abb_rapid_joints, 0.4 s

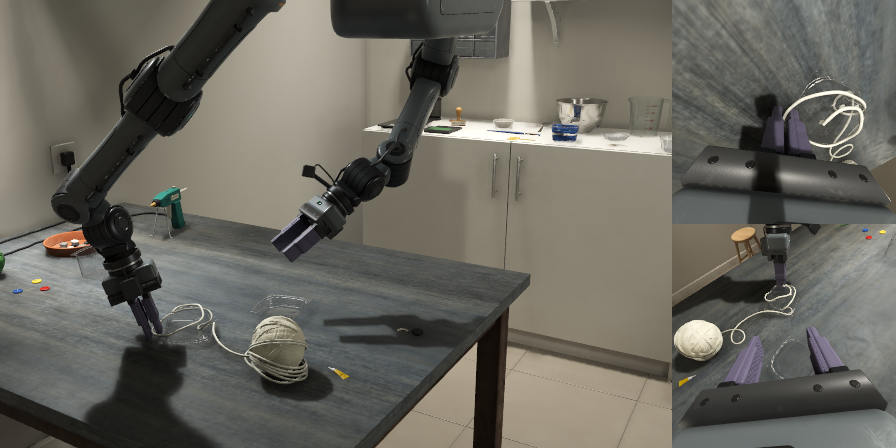R joints 29 39 -109 104 29 -21 -145, 276 6 140, 47 67 -57, 82 -57 0, 60. L joints 43 12 -57 21 -67 -24 -144, 430 224 21, -27 -14 -95, -67 -68 30, 9. Torso joints 608. Base. Camera -529 1090 592, 51 -81 -29, -85 -53 -2
T_ROB_R: MoveAbsJ [28.7,38.5,-109.4,104.0,29.3,-21.0,-144.7], vmax, fine, tool0;
T_ROB_R: g_MoveTo 60.4;
T_ROB_L: MoveAbsJ [42.8,12.4,-56.9,20.6,-67.3,-23.6,-144.1], vmax, fine, tool0;
T_ROB_L: g_MoveTo 8.9;
Set_torso [608.5];
Set_base [0.0,0.0,0.0];

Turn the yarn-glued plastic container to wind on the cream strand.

T_ROB_R: MoveAbsJ [28.7,38.6,-109.4,104.1,29.2,-21.0,-144.7], vmax, fine, tool0;
T_ROB_L: MoveAbsJ [44.4,7.7,-36.0,5.1,-62.6,-36.9,-163.1], vmax, fine, tool0;
T_ROB_L: g_MoveTo 9.5;
